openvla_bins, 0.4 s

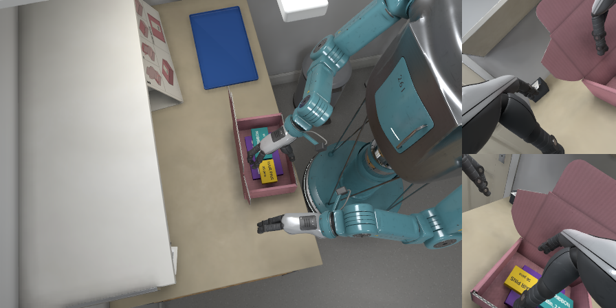R 122 22 1069, 5 55 83, -99 15 -3, 96, tips 15 -12 123, 21 101 126, 4 106 125. L 136 199 982, -32 35 88, 95 8 31, 96, tips 15 12 123, 21 -106 124, 4 -106 125. Base. Camera 1135, -2 -35 -94

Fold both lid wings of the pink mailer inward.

125 110 130 134 112 94 215 128 142 130 128 119 130 128 119 128 125 116 127 126 146 165 222 128 116 128 128 136 129 128 137 128 128 128 128
